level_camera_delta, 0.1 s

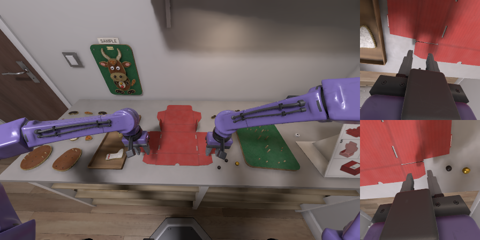R 150 505 289, -8 100 0, 100 8 -3, 35. L -173 505 296, 8 100 0, 100 -8 -2, 35. Base. Head 0 45. Camera 563, 0 71 71, 100 0 0

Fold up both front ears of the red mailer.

R497522498 L500521498 B500500500
